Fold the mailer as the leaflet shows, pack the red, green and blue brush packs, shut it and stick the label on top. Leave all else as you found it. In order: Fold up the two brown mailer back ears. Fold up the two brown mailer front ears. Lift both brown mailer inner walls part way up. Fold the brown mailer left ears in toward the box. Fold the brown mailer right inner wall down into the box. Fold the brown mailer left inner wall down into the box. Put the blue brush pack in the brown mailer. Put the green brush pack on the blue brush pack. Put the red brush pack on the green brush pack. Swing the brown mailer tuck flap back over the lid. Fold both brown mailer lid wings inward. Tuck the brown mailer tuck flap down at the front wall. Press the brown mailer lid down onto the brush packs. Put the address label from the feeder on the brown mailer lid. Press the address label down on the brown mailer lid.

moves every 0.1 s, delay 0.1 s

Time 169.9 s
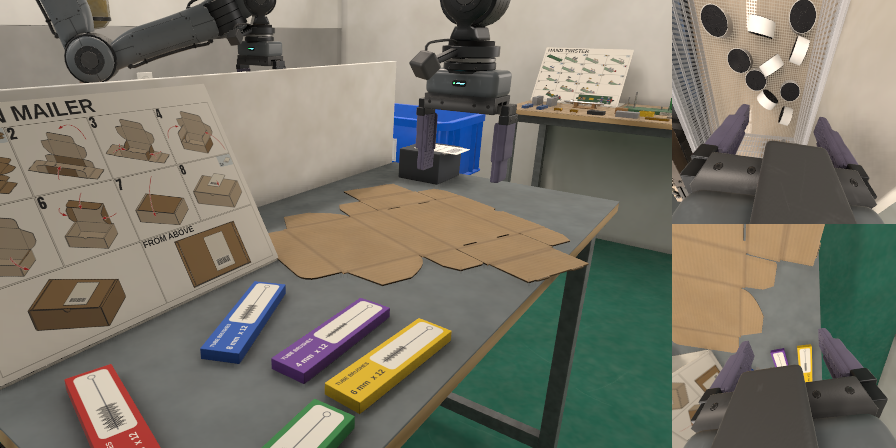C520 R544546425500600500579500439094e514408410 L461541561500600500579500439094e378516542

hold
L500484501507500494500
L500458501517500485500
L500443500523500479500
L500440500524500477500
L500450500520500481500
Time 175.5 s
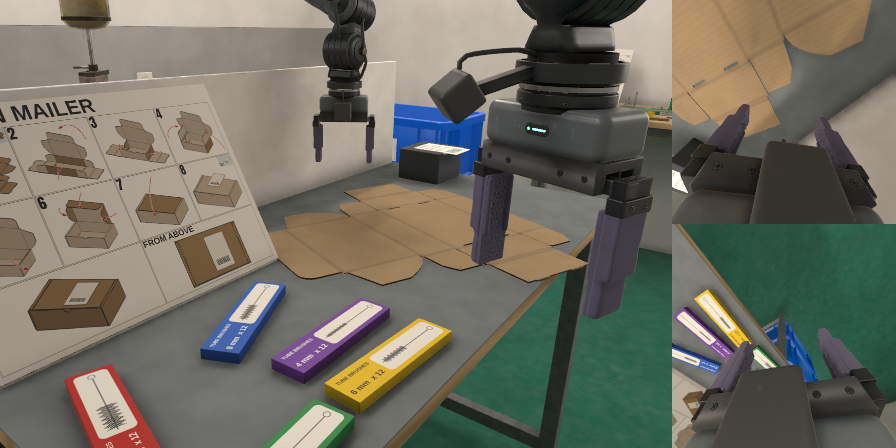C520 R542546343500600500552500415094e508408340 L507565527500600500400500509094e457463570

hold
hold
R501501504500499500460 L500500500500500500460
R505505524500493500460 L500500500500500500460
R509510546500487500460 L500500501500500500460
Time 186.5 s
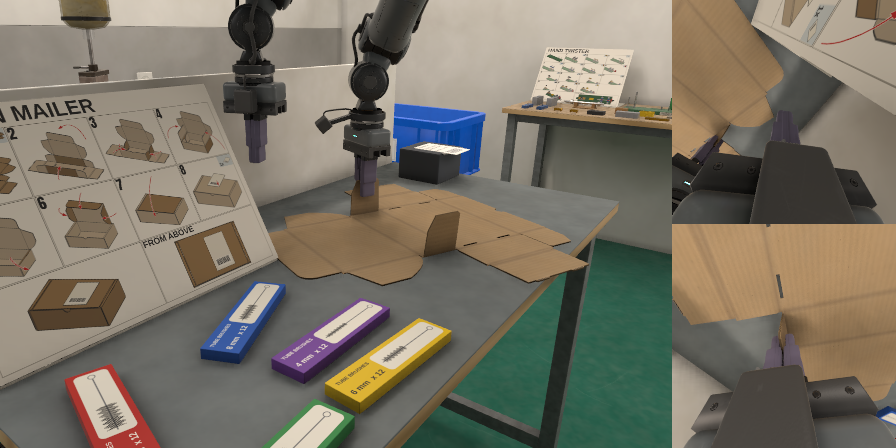C520 R518578507500600500551500414007e531476443 L469555481500600500405500530000e475457548

R515499477498476503500
R514499468497471503500
R510499463497470503500e516486480
R507499459497470502500e516485477
R508499457498470501500e515485473
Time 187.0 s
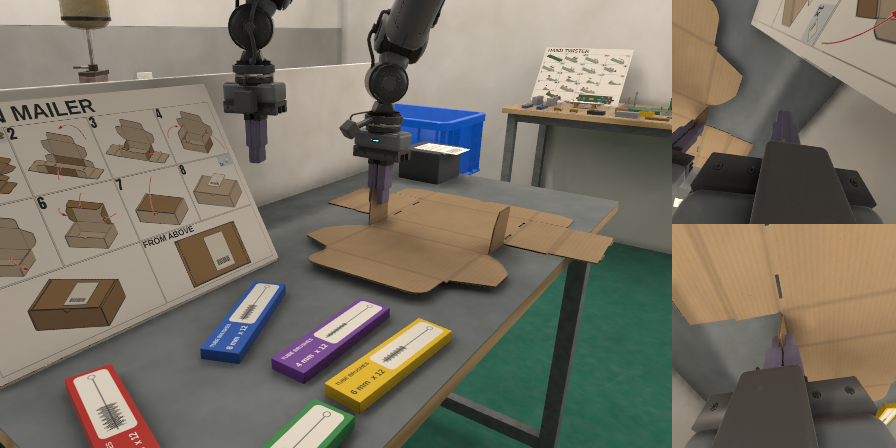C520 R524577489497600495588500452007e539469432 L469555481500600500405500530000e475457548

R511500456499470501500
R513500457499470501500
R516500459499470500500
R519501462499470500500
R522500464499470500500e507483476
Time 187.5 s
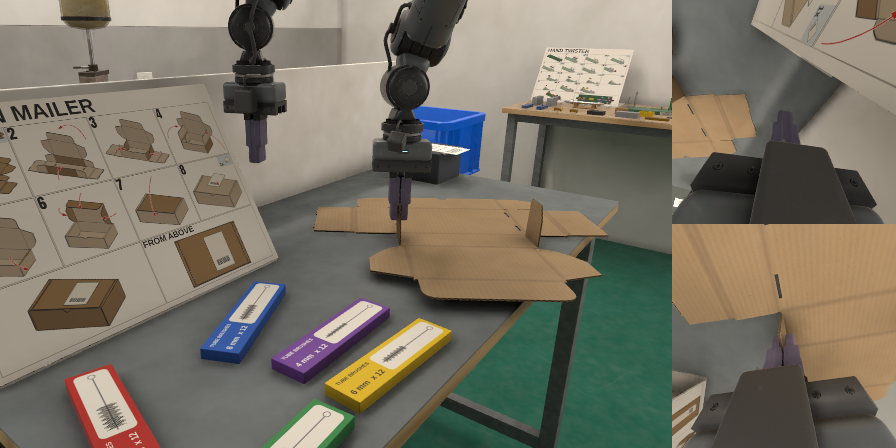C520 R533577466500600494600500509007e546461415 L469555481500600500405500530000e475457548

R525500466500469499500e506482477
R528500469500469499500e503490474
R529500470499470500500e501494473
R530500474499471500500e499497475
R533500479499470499500e499496480
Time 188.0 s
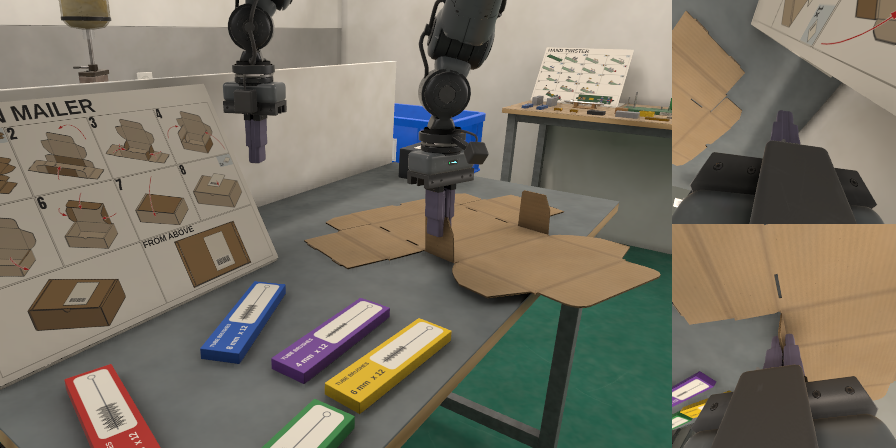C520 R548577449504600495577500563007e547455400 L469555481500600500405500530000e475457548

R533500487500469499500e500495490
R534500494500469499500e500498495
R533500499499470499500e500501501
R530500502499470499500e500503504
R526500504500470499500e500502504
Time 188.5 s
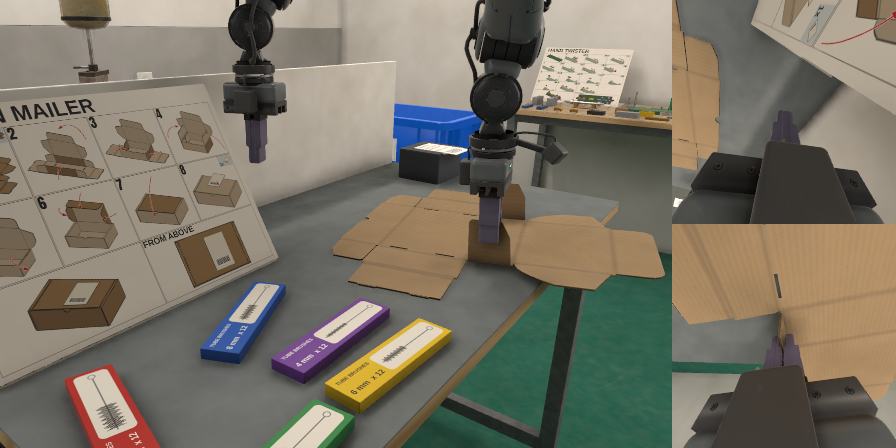C520 R566577446506600498529500596007e547455397 L469555481500600500405500530000e475457548

R522500503500470500500e500501503
R515500499500470501500e500501501
R507501495500471502500e500499499
R501502492500478503500e500500498
R498501493499486504500e499503497
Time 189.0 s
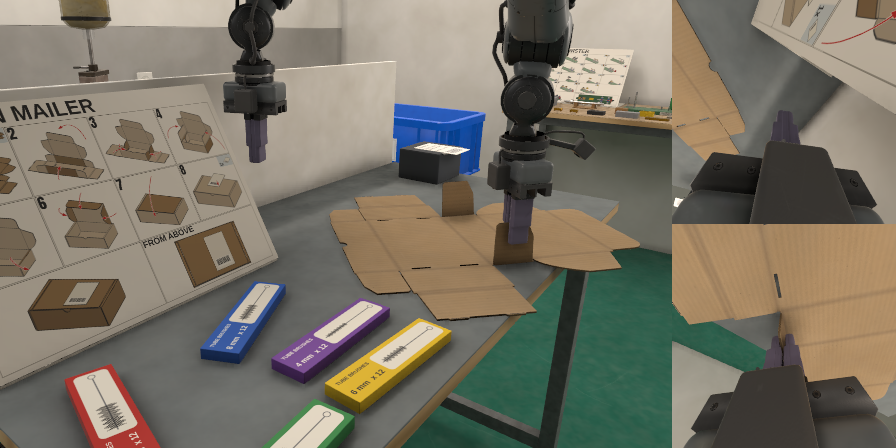C520 R573578445502600501476500597007e547455398 L469555481500600500405500530000e475457548

R498501496499493502500e499504498
Re499502498
hold
hold
R500500500500500501524 L500474500e507474499
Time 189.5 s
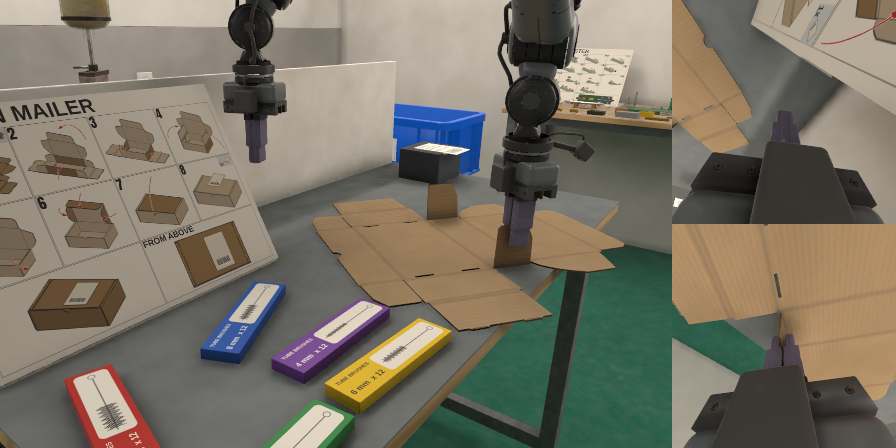C520 R572578444500600500470500595007e547456397 L469555481500600500405500530000e475457548

R500497500 L500448500e512447497
R500483500 L501439500500500500500e510434496
R500468500 L500439500
R501461500 L500439500e496435500
R500462500500500500500 L500442501e491438501
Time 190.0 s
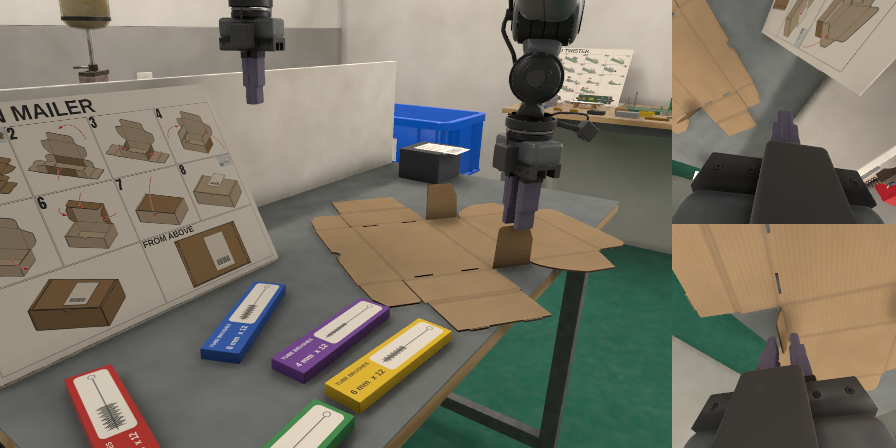C520 R572566444500600500470500595031e548449392 L469524481500600500404500530000e478424547

R500470501 L500455500e490459504
R499481500 L499470500
R500491500 L500484500
R500498500
R500500500
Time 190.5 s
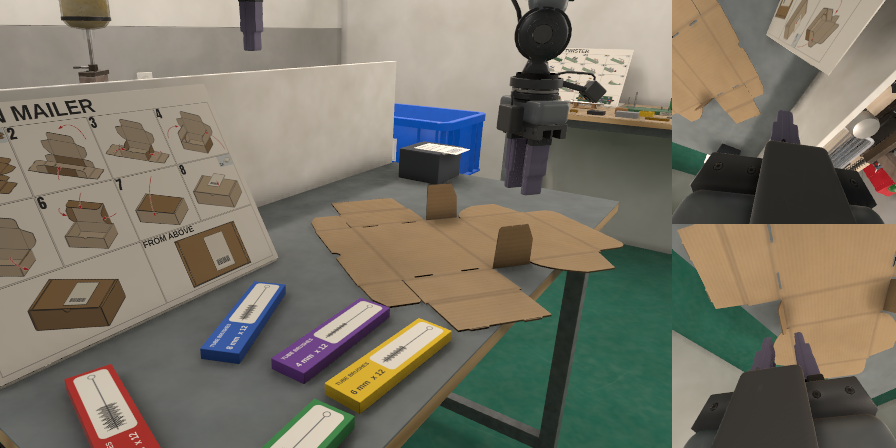C520 R572557444500600500470500595031e548444389 L469509481500600500405500530000e474412549

hold
R500500500
B500501492
B500501478
B500500464
B500500451
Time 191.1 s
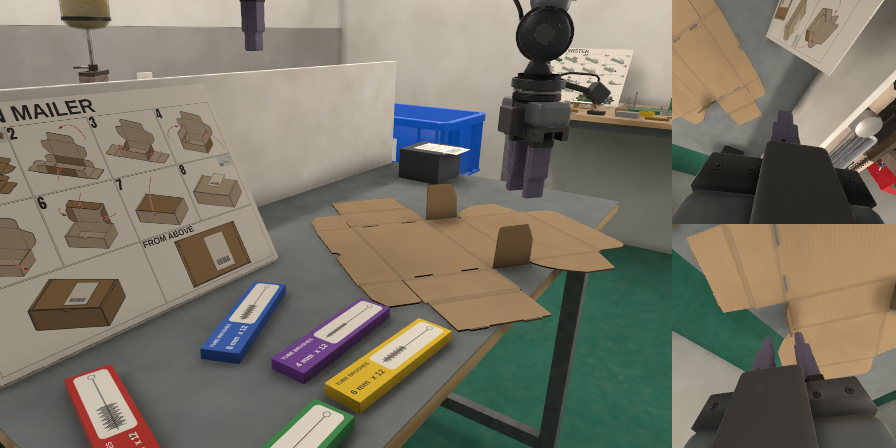C520 R571557435500600500476500597031e543444382 L471509479500600500407500536000e480412546

L500500499 B500501441
B499501434
B499501431
B500501431
B500500435
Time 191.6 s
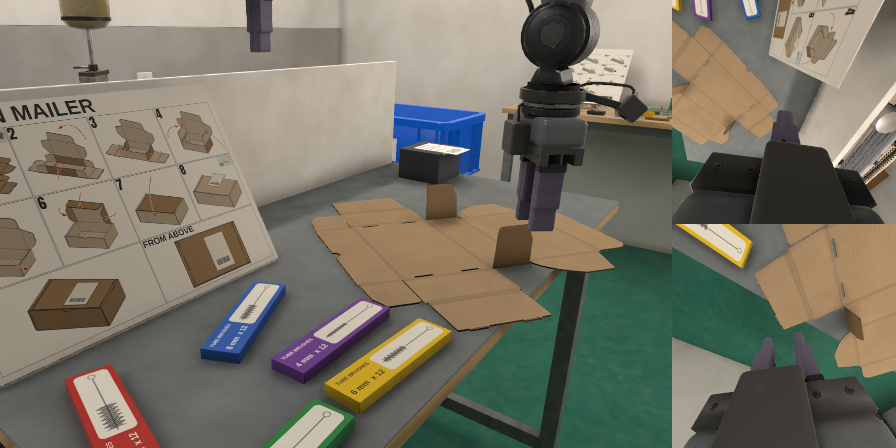C520 R561557399500600500501500600031e520444354 L474509466500600500418500558000e500412529

B500500441
B500501451
B500501463
B500500478
hold
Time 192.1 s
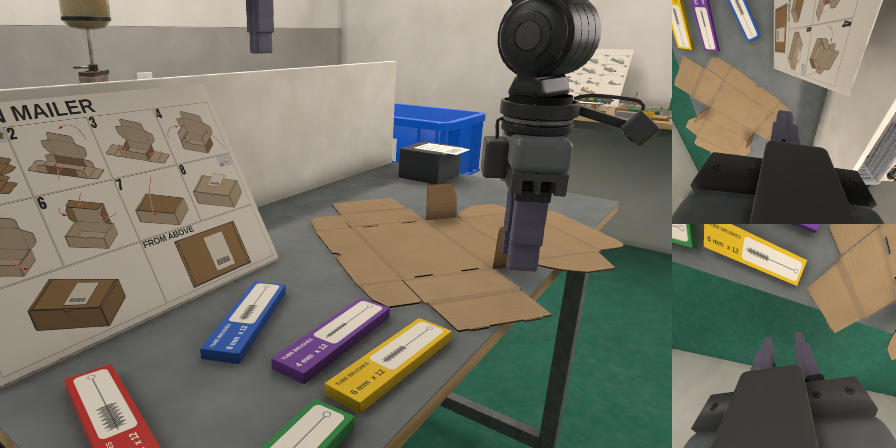C520 R549557377500600500518500598031e502444340 L476509458500600500429500571000e512412515

hold
hold
hold
hold
R491504512500506500470 L507518516500495500500
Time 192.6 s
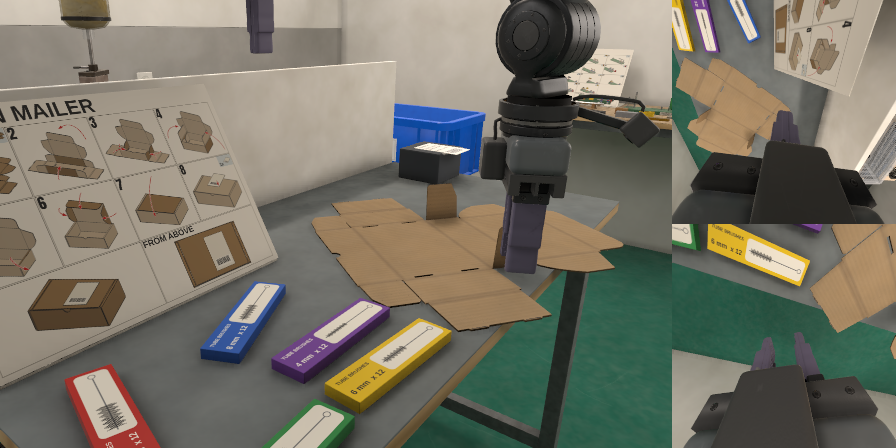C520 R550557377500600500518500598031e502444340 L476509458500600500429500571000e512412515

R483508524500511500500 L514537532500491500500
R480510530500513500500 L516543538500490500500
R480509529500513500500 L517542536500489500500
R480509527500513500500 L517542535500489500500
R480509527500513500500 L516543536500490500500e494526539
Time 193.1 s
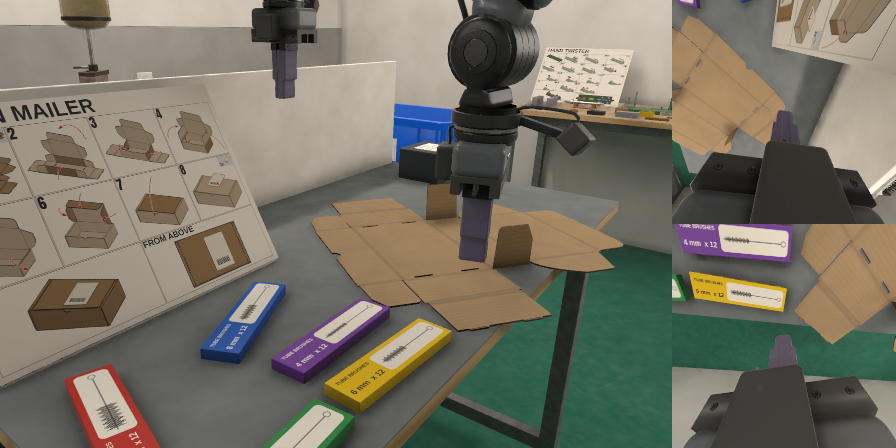C520 R539561391500600500541500591000e503449342 L484532477500600500417500556000e513429536

R481512527500513500500 L516543537500490500500
R483514525500512500500 L516542537500489499500
R484517522500510501500 L516542536500489499500e483530541
R486521518500509500500 L516542535500490500500e477536542
R492527511500506500500 L515545533500491500500e472542540
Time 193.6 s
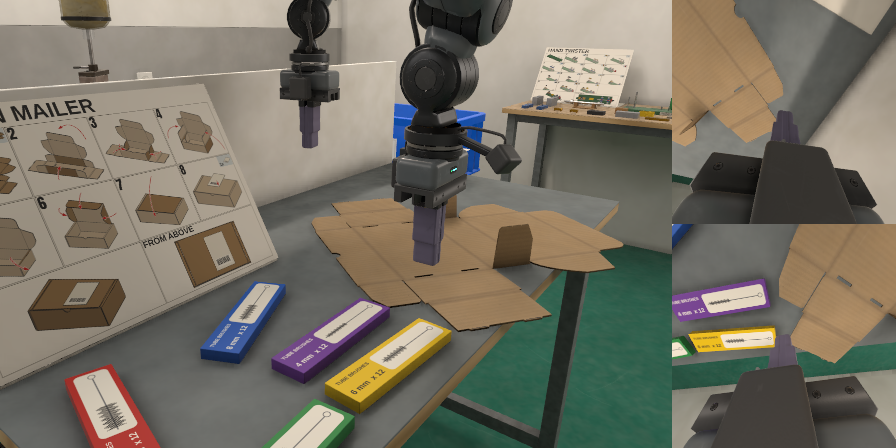C520 R530570404500600500559500580000e506458349 L493556497499600500407499538000e504446558

R496531504 L512547529500492499500
R499529500e501514511 L508552517500495499500e482537512
R500524500e501511510 L504554505499498500500e486540500
R500519499e500509507 L500543500
R500515499 L500528499
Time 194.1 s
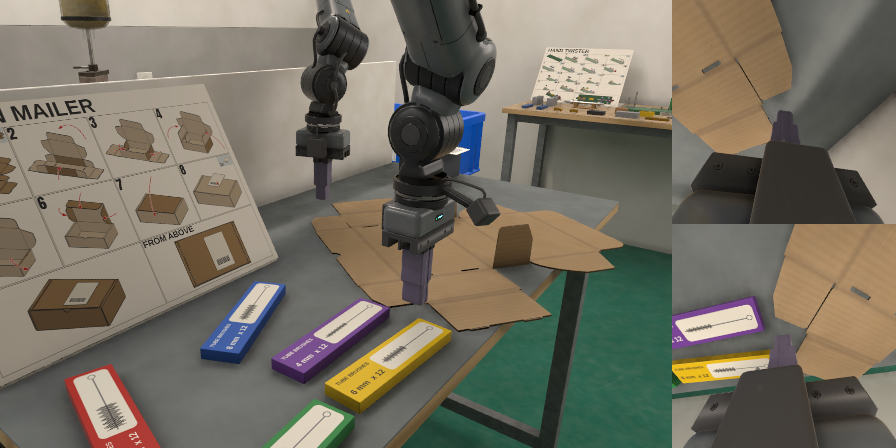C520 R528585405500600500561500579000e506465355 L497583506499600500405499530000e495465564

R501511500 L501516499500500499500
R501507501 L501509499
R499504500
hold
hold
R498501505 L501501492
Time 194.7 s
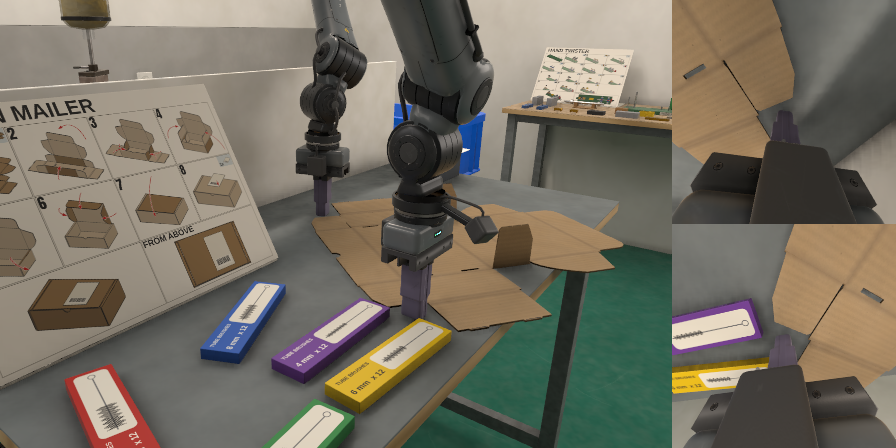C520 R529588405500600500561500579000e506467356 L497588506500600500405500530000e494468562

R496500509 L502501487500499500500
R496500508 L501501487
L500501493
R499500501
hold
L499500496
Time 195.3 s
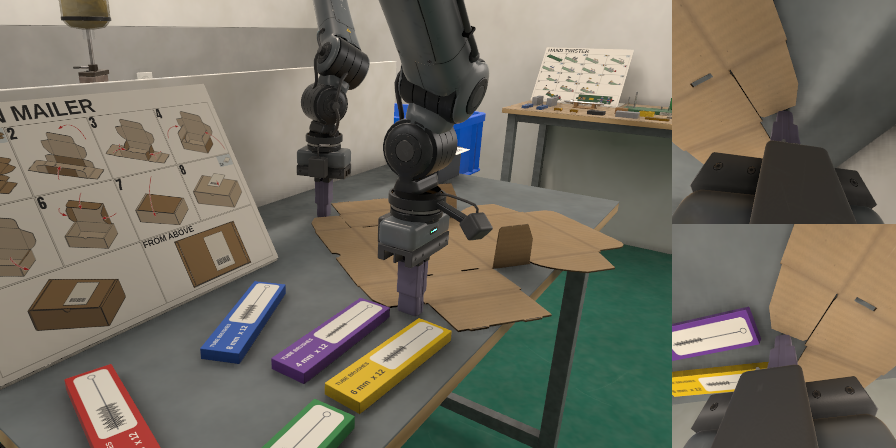C520 R528588408500600500561500579000e507468357 L498588503500600501404500529000e495469560

R499498501 L499498496
R499494501 L500495495
R499489503 L502489495
R500485505 L503484495
R498481509 L503480492
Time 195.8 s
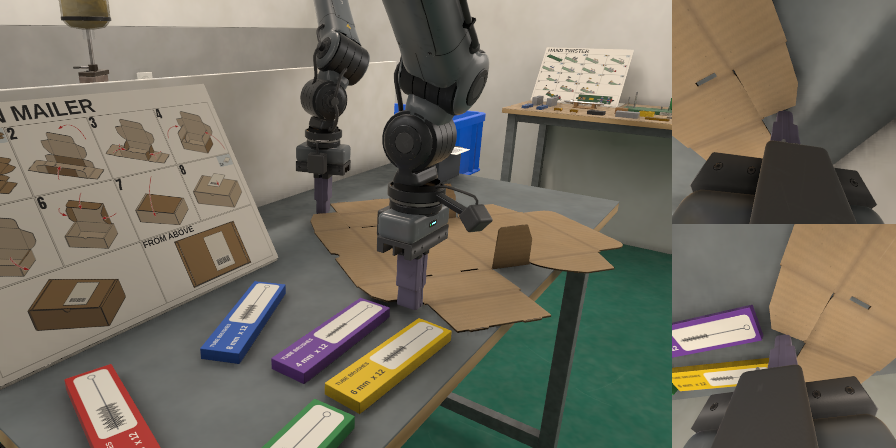C520 R528584408500600499561501579000e507466356 L498584502500600501404499529000e496468560

R497481509 L503480490
R500490502 L501490498
R503502493 L498502507
R503513490 L496512510e496502505
R502520492 L497519508
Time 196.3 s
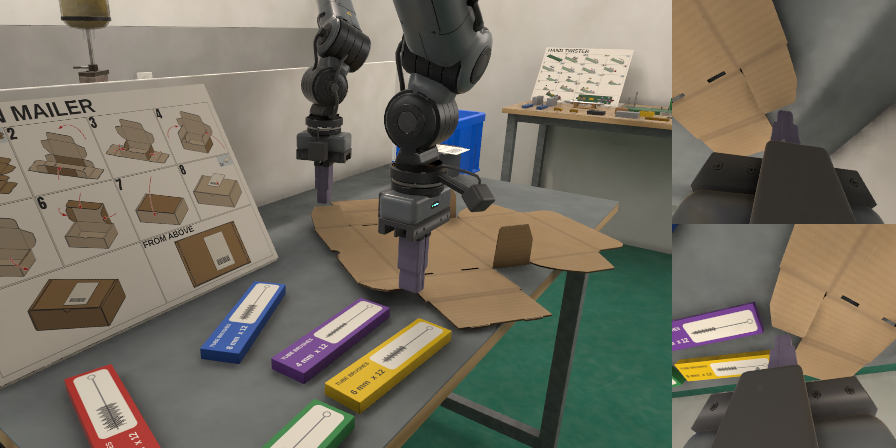C520 R528582407500600500561500579000e506465354 L497582503500600500404500529000e496466562

R501518497 L499518503
R499512502 L500513498
R498506505 L502506495
R499500505 L502500494
R499490506 L502490494
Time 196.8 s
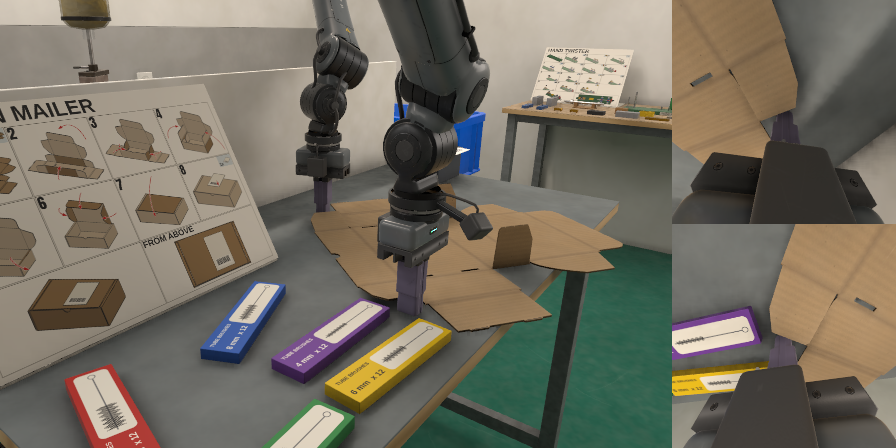C520 R528587408500600500561500579000e506468357 L497587503500600500404500529000e495469560

R498482509e504489498 L503481491
R496478515 L505478485
R494478521 L507478479
R492482527 L509481473
R490487531 L510487469e514496477
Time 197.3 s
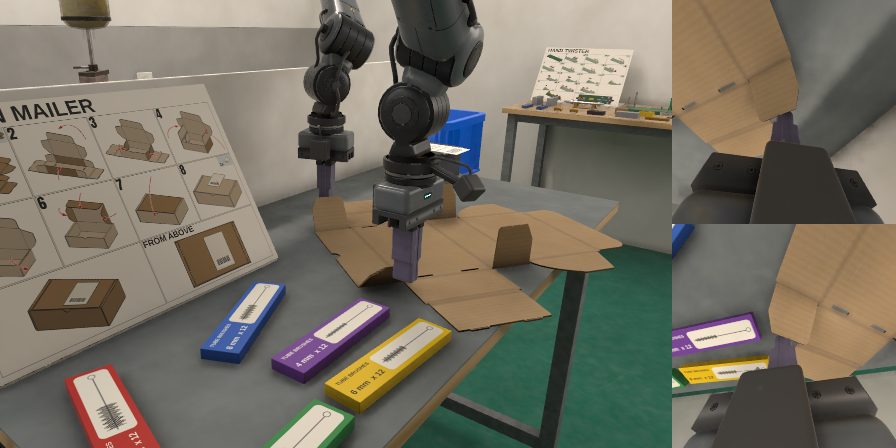C520 R526576416500600499561500579000e509463358 L500576495500600500404500529000e499465556

R489494530 L509494470
R491499527 L509498473
R492504525 L507503475
R493509523 L507508477
R494513519 L506512481
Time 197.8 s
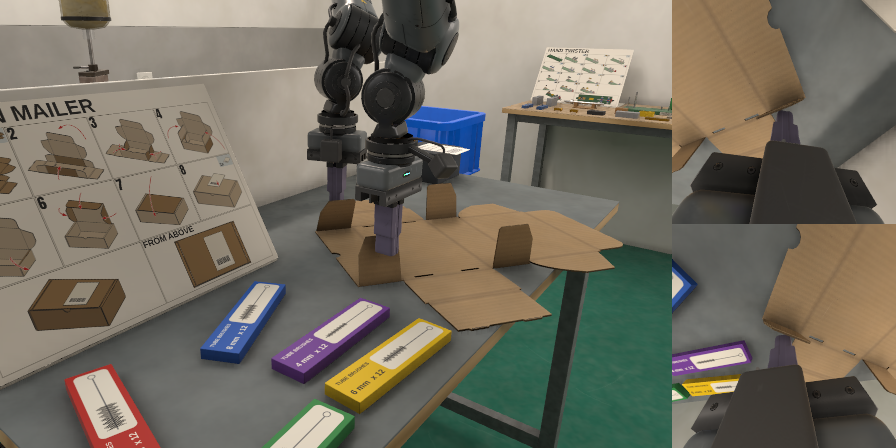C520 R521577430500600500561500579000e512467369 L505577480500600500404500529000e504468542

R495515515 L505515485
R496516511 L503516489
R497515507 L502515493
R499512504 L501512496
R499508502 L501508498
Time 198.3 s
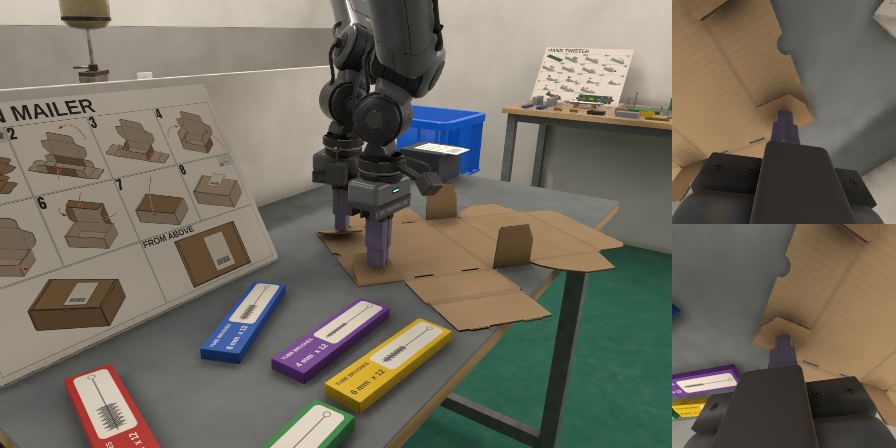C520 R519585436500600500561500579000e511473375 L506585474500600500404500529000e504473536

R500504501 L500504499
hold
hold
R503478492e505484488 L497479508e505485512
R507457482e507470475 L495457518
R515454473 L498454529
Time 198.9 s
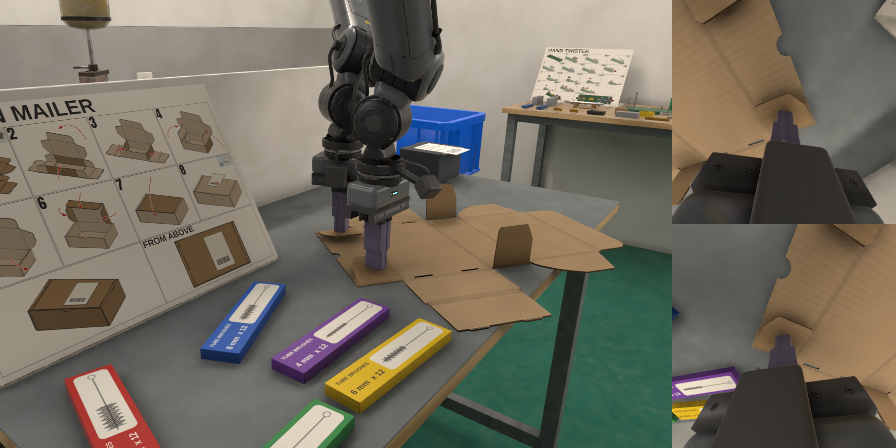C520 R519579434500600500561500580000e513467370 L505579477500600500404500530000e505467541

R520463468 L498463538
R529477465 L503477547
R538489464 L511489553
R543495464 L515495555e479483543
R544497464 L516497554e479481538
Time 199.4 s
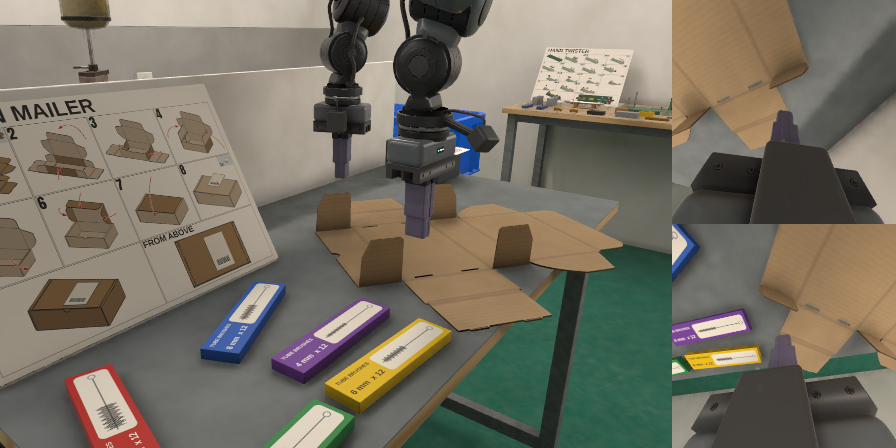C520 R535565415500600500561500579000e511456357 L508565501500600500404500529000e497455565

R544497463 L515497554
R542498465 L514499553
R538508469 L513509548
R531522474 L510522539
R517539485 L505538522
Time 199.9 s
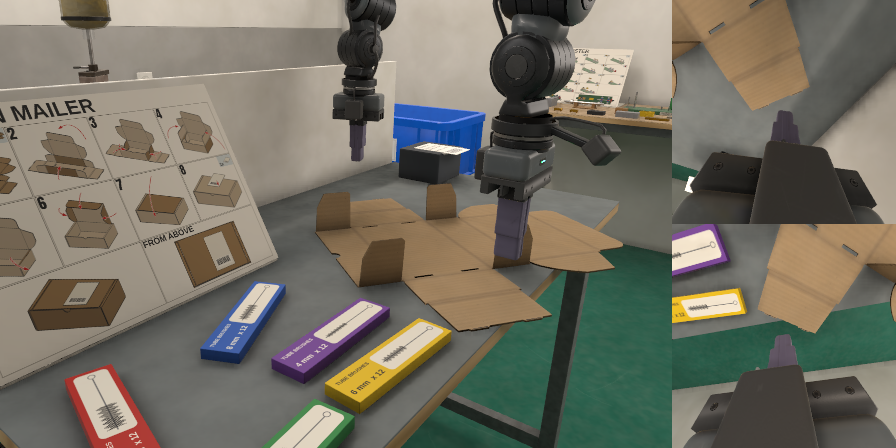C520 R558567397499600500561500579000e512457359 L516567529500600500404500529000e486452579

R505549495 L501548507e505525487
R498542500 L499542500e507522485
R498529501 L500528499e505517488
R500517501 L501516500
R500510501 L501509500
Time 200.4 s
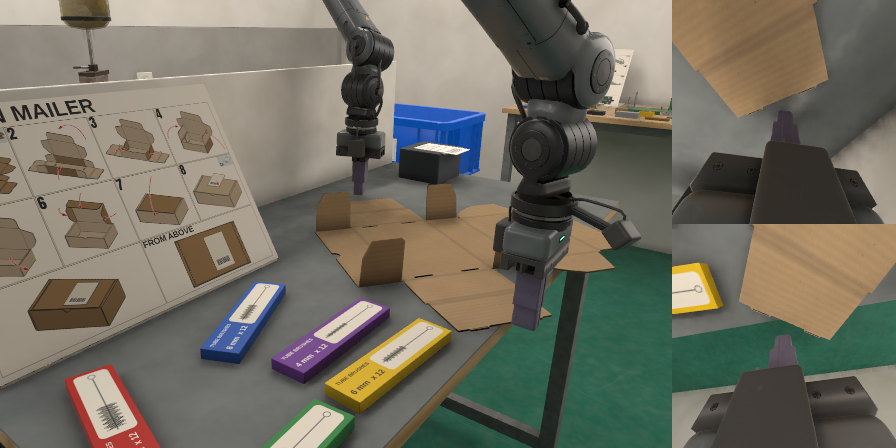C520 R561587394500600500561500579000e512469369 L517587533500600500404500529000e488462574

R500504500
hold
hold
hold
R498500506 L501501493
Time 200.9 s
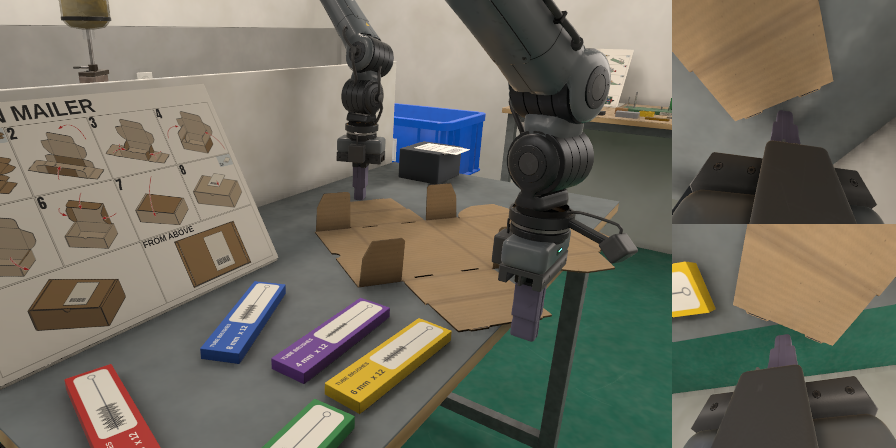C520 R561588394500600500561500579000e511469369 L517588533500600500404500529000e488462574

R496500510 L502501488
R497500507 L502501489
R499500501
hold
hold
R499497500 L500498495
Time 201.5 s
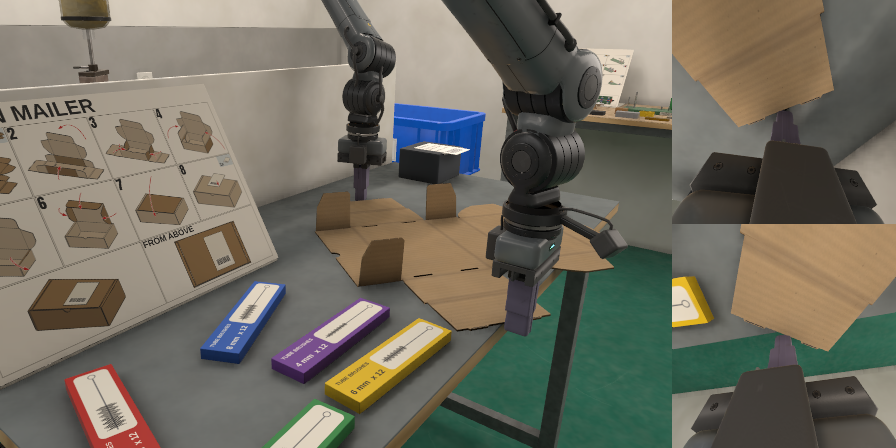C520 R560589397500600500561500579000e512469370 L517588531500600501404499529000e489463572

R499494500 L501495495
R500489502 L502489496
R500484505 L502483496
R499478508e503483491 L503477493
R497474510 L504473489
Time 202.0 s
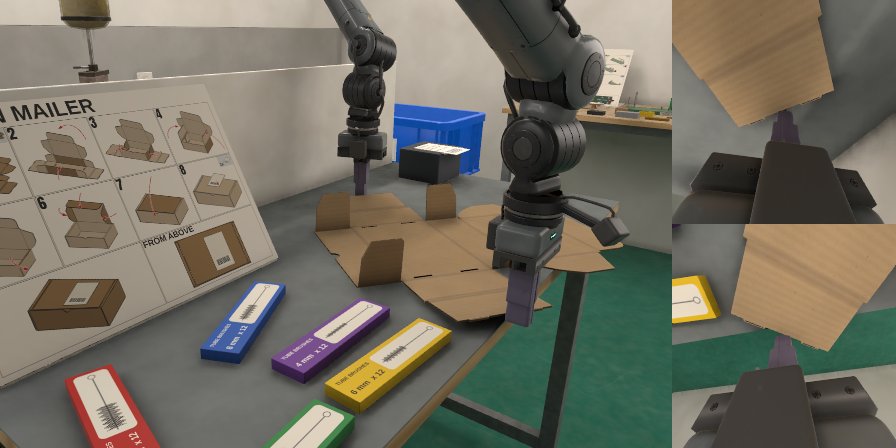C520 R560583397500600499561501579000e512464366 L517582530500600501404499529000e489459574

R496472515 L506471485
R495475516 L505474484
R499489503 L501488497e500492503
R504506487 L496506513e494498507
R505525482 L493524518e493509504
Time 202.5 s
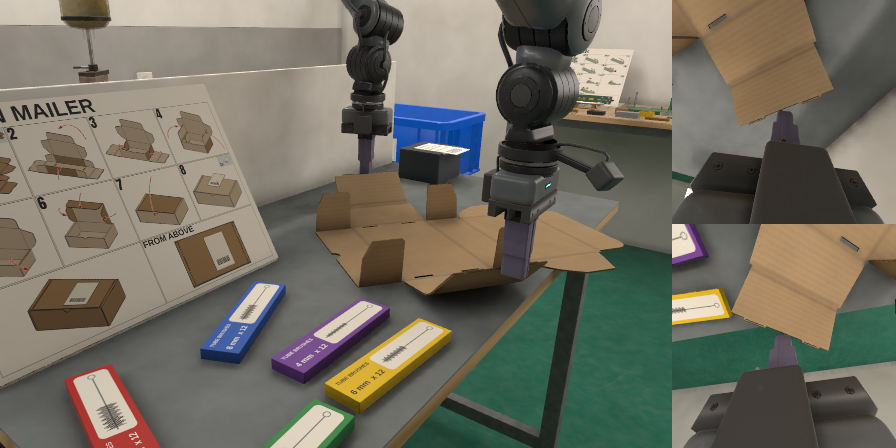C520 R559573400500600499561500579000e513460363 L518572527500600500404500529000e489455576

R504536486 L495535514e496517498
R502533494 L498533507e500518493
R500524501 L500524499
R500512505 L502512495
R498502506 L503502493
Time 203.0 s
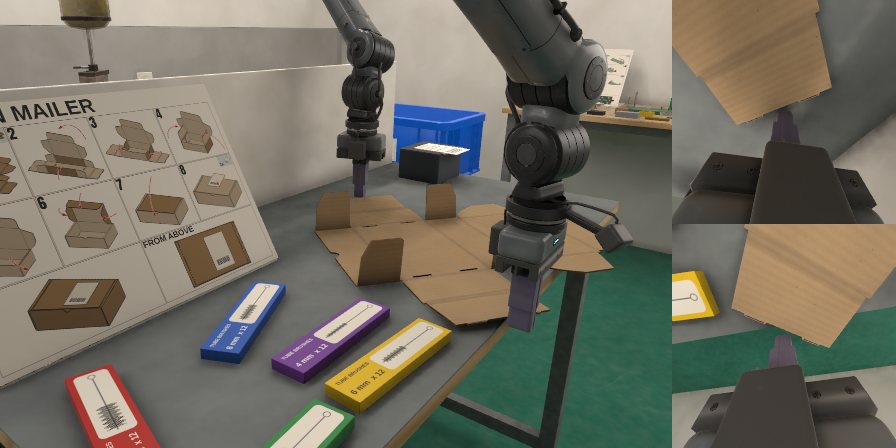C520 R560588396499600500561500579000e512469370 L517587531500600500404500529000e489463572

R498488506 L502488493
R498477509 L503476491
R497469514 L505469487
R495466518 L507466483
R493465522 L508465478e509482497
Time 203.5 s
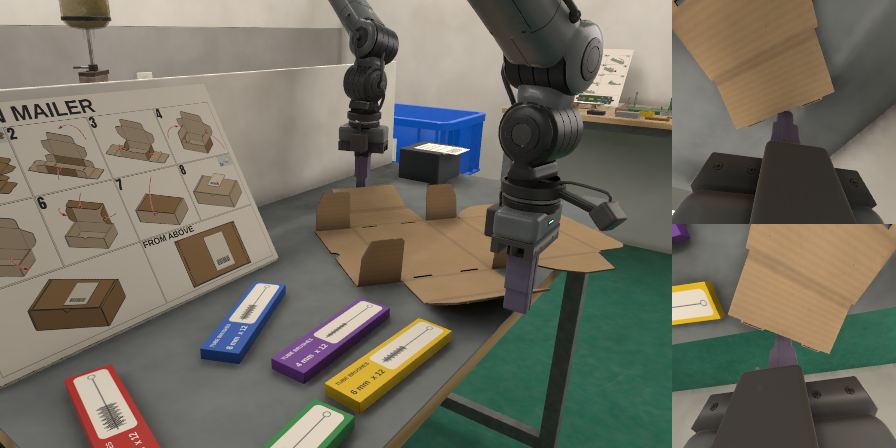C520 R559578400500600499561501579000e513461364 L518577527500600501404500529000e490457574

R492467526 L509466474
R491471530e506485504 L510470469
R489475534e507487509 L510475466
R488479538 L512479463
R487484540 L512484460
